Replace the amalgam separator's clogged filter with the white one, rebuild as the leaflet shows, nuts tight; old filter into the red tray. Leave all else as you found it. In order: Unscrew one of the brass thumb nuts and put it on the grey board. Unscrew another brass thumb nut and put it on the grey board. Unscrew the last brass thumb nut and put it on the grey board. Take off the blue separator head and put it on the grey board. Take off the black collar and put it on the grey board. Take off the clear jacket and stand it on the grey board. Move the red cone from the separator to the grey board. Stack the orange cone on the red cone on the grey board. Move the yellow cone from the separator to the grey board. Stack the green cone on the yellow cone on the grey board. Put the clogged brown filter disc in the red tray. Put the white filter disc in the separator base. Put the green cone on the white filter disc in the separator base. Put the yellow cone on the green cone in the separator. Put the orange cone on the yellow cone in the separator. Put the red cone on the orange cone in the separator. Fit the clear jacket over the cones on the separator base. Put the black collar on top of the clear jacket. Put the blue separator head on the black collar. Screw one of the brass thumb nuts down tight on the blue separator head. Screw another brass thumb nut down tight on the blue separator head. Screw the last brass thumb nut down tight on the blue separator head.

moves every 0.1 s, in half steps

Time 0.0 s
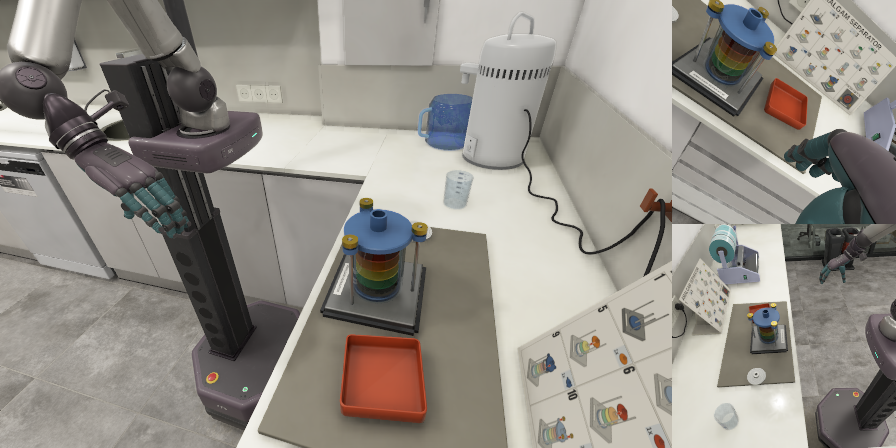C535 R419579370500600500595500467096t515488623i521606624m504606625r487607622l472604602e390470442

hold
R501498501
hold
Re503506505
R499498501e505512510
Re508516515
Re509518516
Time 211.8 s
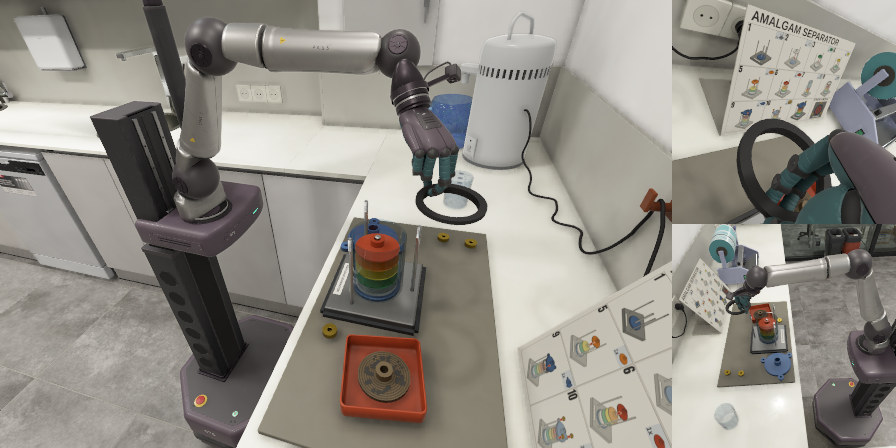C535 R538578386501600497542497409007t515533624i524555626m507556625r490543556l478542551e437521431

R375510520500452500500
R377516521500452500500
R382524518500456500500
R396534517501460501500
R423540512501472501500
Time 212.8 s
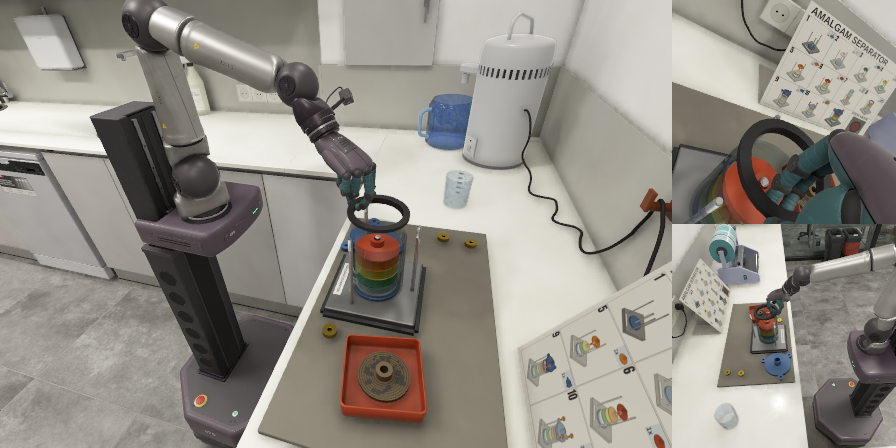C535 R507588391502600498576497435007t515533624i524555626m507556625r490543556l478542551e407512446

hold
R497502500
R499516499
R497532497500500497500
R497548497498500496500
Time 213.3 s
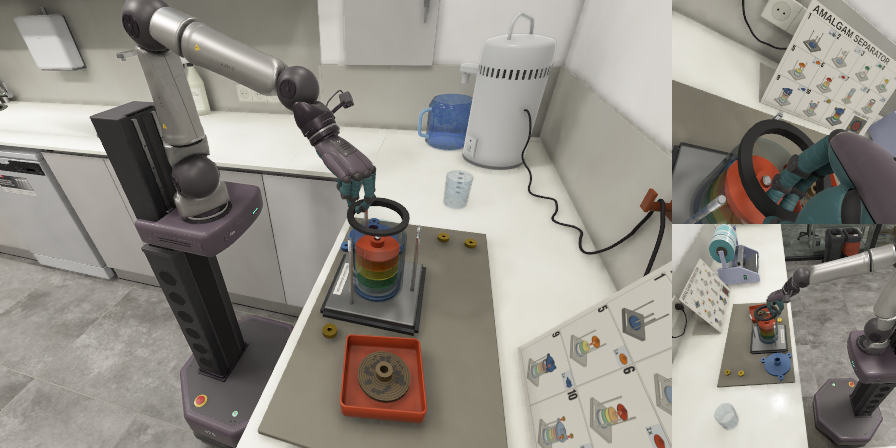C535 R507590391502600498576497435007t516534624i524555626m507556625r490543556l478542551e407512446

R497554497497500495500
R497546500
R497532500
R497520500
R499512499
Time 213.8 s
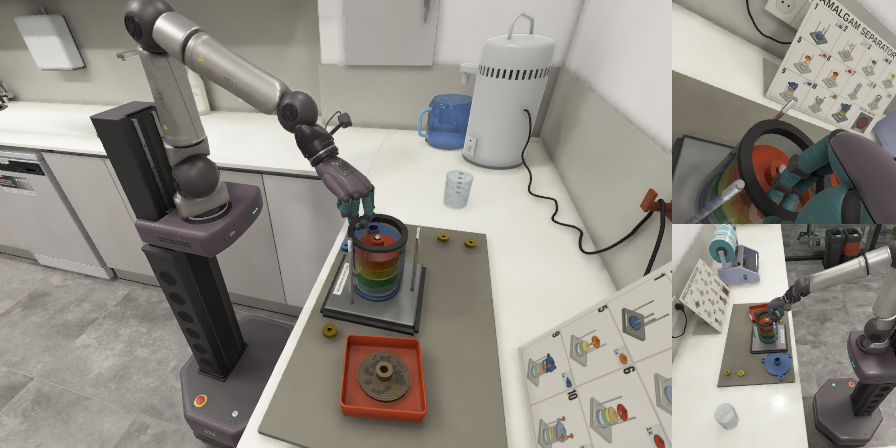C535 R507599391505600497576495435007t516534624i524555626m507556625r490543556l478542551e409513444

hold
R497502500
hold
hold
hold
R499498499501498499500t501513496i499493498m499493497
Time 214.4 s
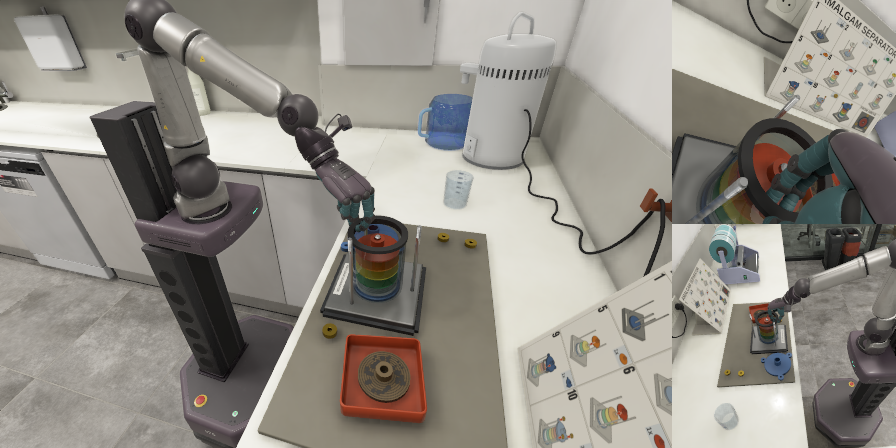C535 R507600391505600497576494435007t516534624i524555626m507556625r490543556l478542551e409513443

Rt500504499i500498499m500498499
Rt500499500i500501500m500501500
R497494500500500500500t500497500i500503500m500503500
R497476500t500496500i500505500m500505500
R499452501t500484499i499518499m500518499r500498504l501498503
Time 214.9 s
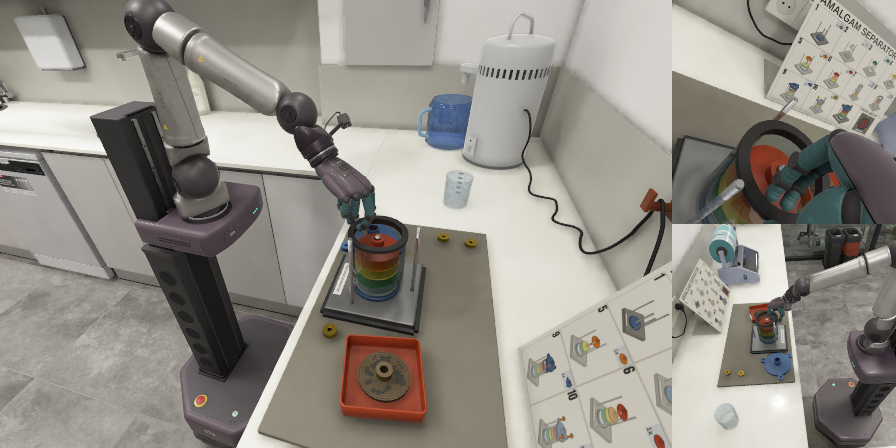C535 R507598391505600497576495435016t516529625i524560626m507561625r490543556l478542551e409513444

R499420504500502500500t500477500i500523500m500524500l501497504
R502398513500504500500t499483500i499521500m499521500r500498507l500499504
R511400545500512500500m499511500r500500504l500499502
R523418579501522501500r500500502l500500502
R533450610500532503500r500500502
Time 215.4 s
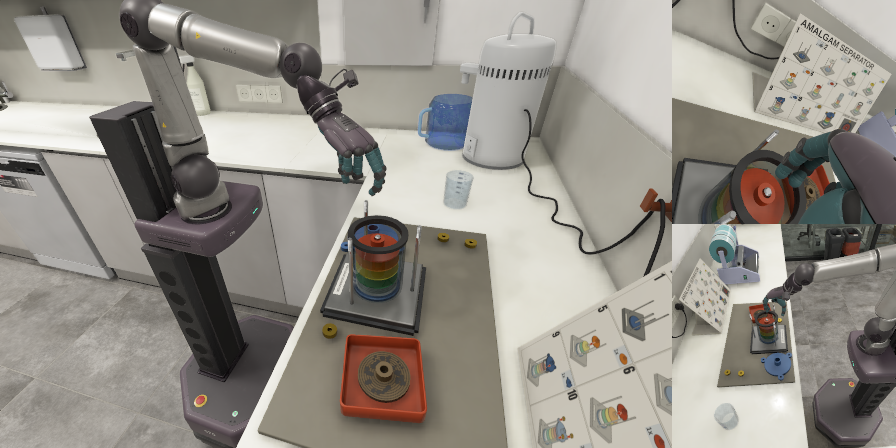C535 R509579400504600497570495429060t515509625i523584626m506584625r490541563l478540556e404512449

R540482621502536504500r500500502l500500502
R538526617500534503500r500500502
R533564602501530501500r500500502l501500502
R523598579501524501500
R518618558503518500500r500499501e569512462
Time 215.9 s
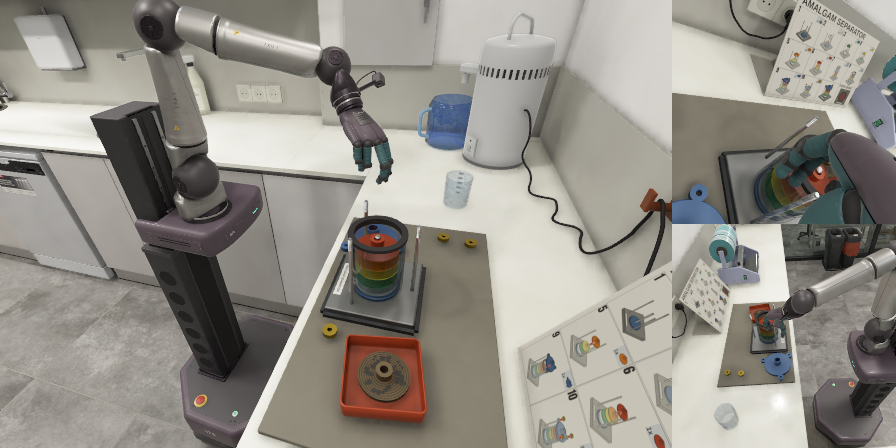C535 R517590423501600497552497415060t515509624i523584626m506585625r490541566l479540559e413513444

R509630538503512500500l500499501e571514462
R506632524501508499500
R502628515
R499620510500502500500
R499596504
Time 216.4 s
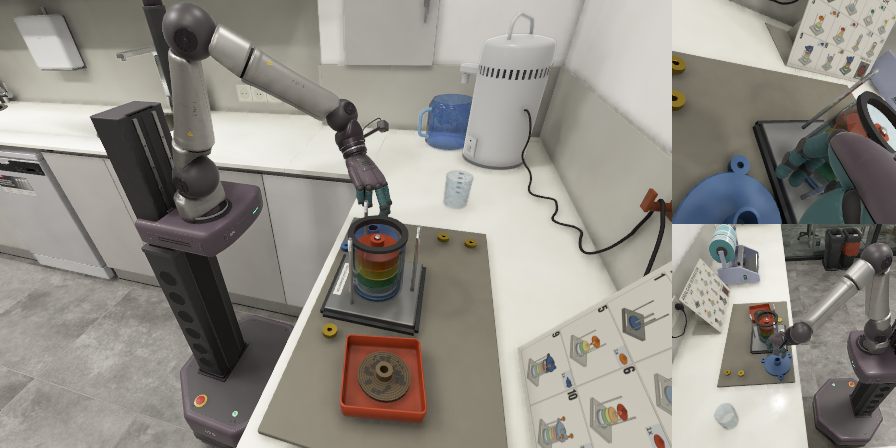C535 R519618427501600497548497412060t515509624i523584626m506585625r490540566l478539559e429517437

R499568501
R496538499
hold
hold
hold
R499508499t500505500i500496500m500495500
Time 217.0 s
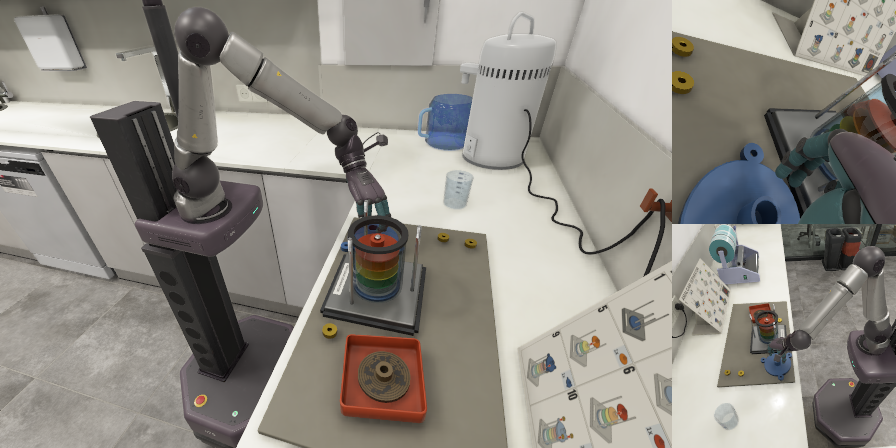C535 R518625428501600497548497412060t515509625i523584626m506585625r490540566l478539559e434519436

R499518499
R499526499i500496500m500495500
R497524500t500504500i500495500m500495500
R497520500t500504500i500495500m500495500
R497518500t500504500i500495500m500495500
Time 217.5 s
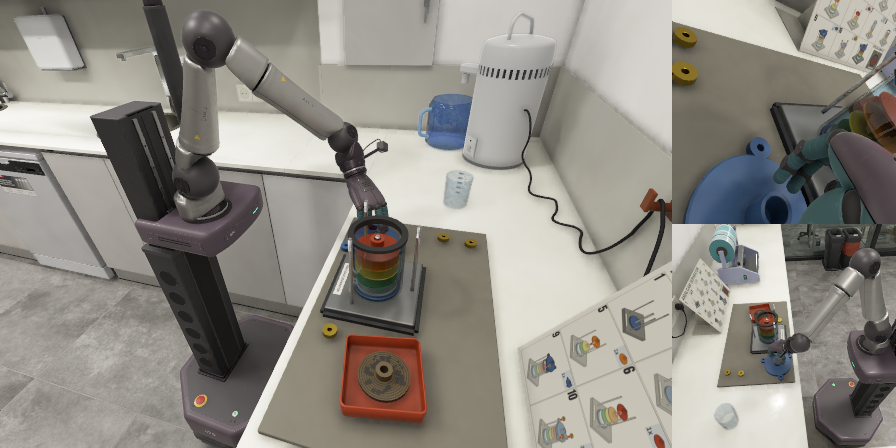C535 R518630428501600497548497412046t515516625i523577626m506576625r490540566l478539559e437520436

Rt500504500i500494500m500495500
Rt500504500i500494500m500495500
Rt500504500i500494500m500495500
Rt500505500i500494500m500495500
Rt500505500i500494500m500495500
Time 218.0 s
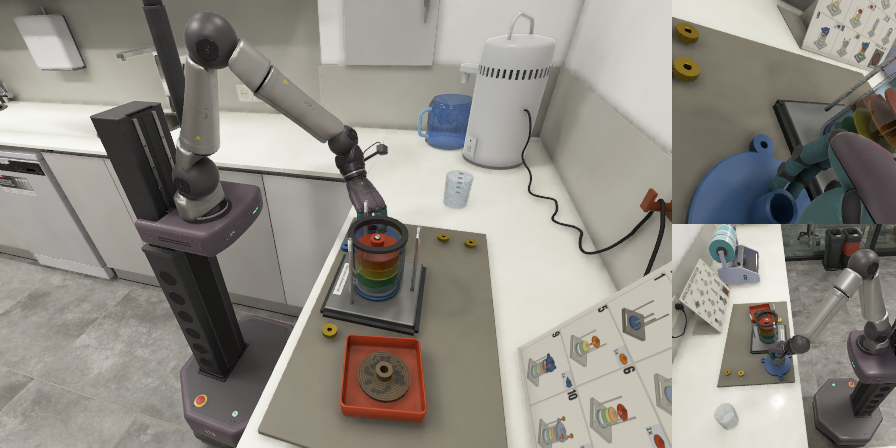C535 R519631428501600497548497412031t515522625i523568626m506569625r490540566l478539559e438521436

Rt500505500m500495500
Rt500502500i500499499m500495500
Rt500505499i500495499m500498499
Rt501513497i499491498m500495498r500501498l501501498
Rt502520494i499488497m500492496r500500497
Rr500500497l501501497
R497492500t502520495i498488497m500491497r500500497
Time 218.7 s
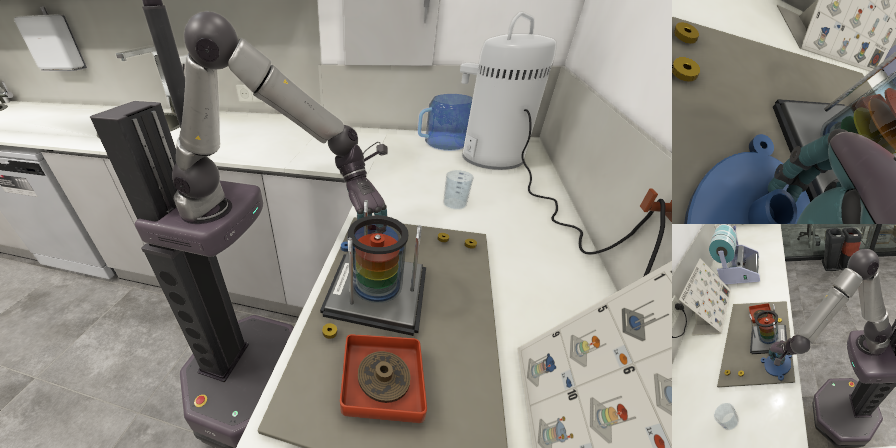C535 R518631428501600497548497412024t515525624i524565626m506565625r490540563l479540557e438521436

R499480499r500500497l500500498
R499460499t502520494i498487496r500500497l500500498
R499434499
R497408500t502522494m499491496r500501497l500501498
R497386500t503523493m499490496l500501498
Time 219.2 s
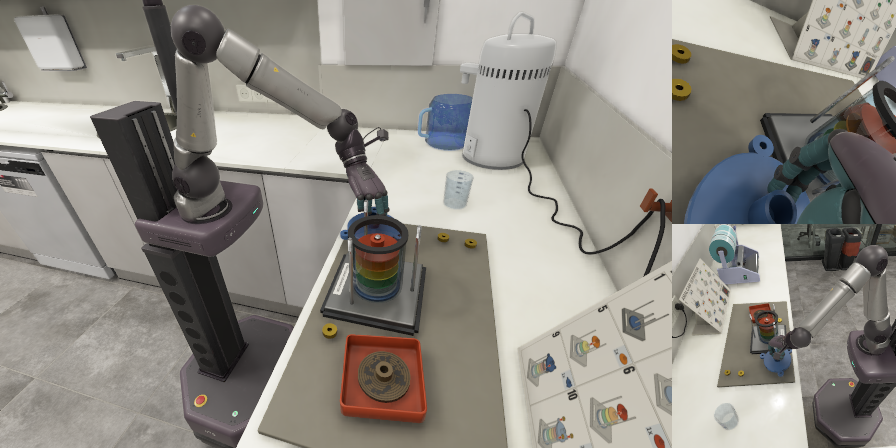C535 R519619428501600497548497412024t515525624i525565626m506564625r490541559l479541553e432518437

R497372497r500501497l500501498
R497366495l500501498
R498364490501498501500
R496364483501496501500i497487496m500491496r499501499
R497366476500494500500
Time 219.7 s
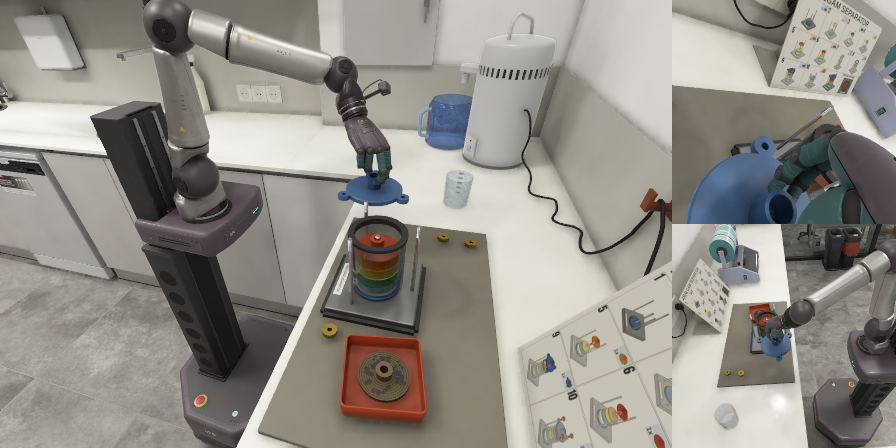C535 R519593426501600498549498413024t515525624i524565626m506564625r490541556l478542551e418514442

R494368465500492500500
R494374452500490500500
R495388431500484500500
R493406411500480500500
R492438389500474500500
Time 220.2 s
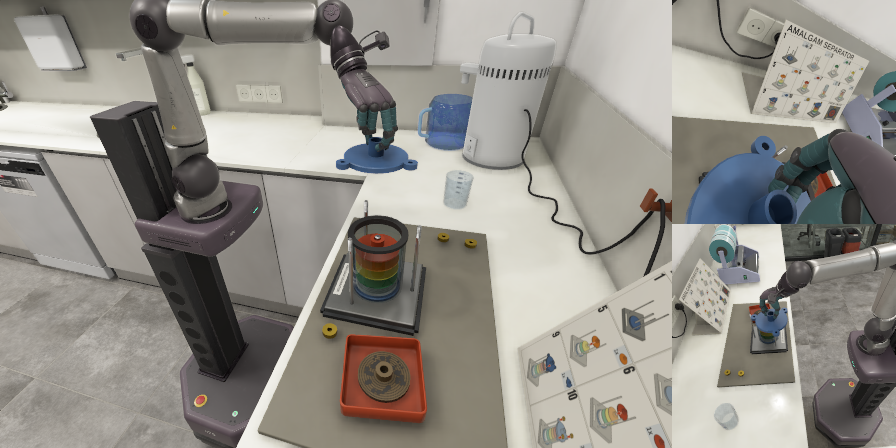C535 R518565412501600498558498419024t515525624i524565626m506564625r490542556l478542551e411512445

R490470376501472499500
R490506370500470497500e501502474
R491532377499470499500
R493560397499476499500
R494576425499482499500
